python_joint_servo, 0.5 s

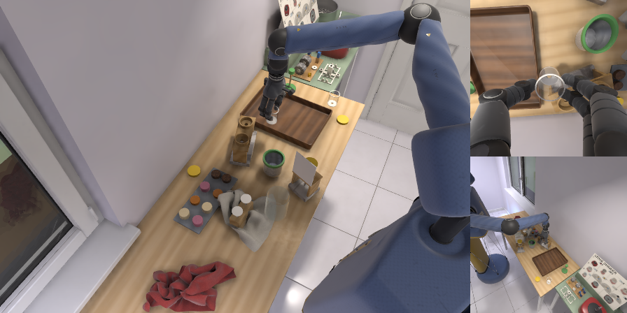R joints 109 36 -119 92 -72 15 37, 844 -264 201, 0 0 -100, -31 95 0, 41, tips 0 -32 176, 15 33 178, -15 30 178. Torso joints 789. Base. Camera 27 481 1294, 51 -34 -79, -56 -83 0
arm.servo_j([1.910, 0.621, -2.076, 1.599, -1.259, 0.262, 0.639])
arm.gripper.move(0.041)
arm.move_thumb(0.000, -0.032, 0.176)
arm.move_index(0.015, 0.033, 0.178)
arm.move_middle(-0.015, 0.030, 0.178)
torso.move(0.789)
base.move(0.000, 0.000, 0.000)

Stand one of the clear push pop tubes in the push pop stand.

arm.servo_j([1.894, 0.438, -2.023, 1.515, -1.270, 0.305, 0.746])
arm.gripper.move(0.026)
arm.move_thumb(0.000, -0.019, 0.172)
arm.move_index(0.015, 0.023, 0.176)
arm.move_middle(-0.015, 0.022, 0.176)
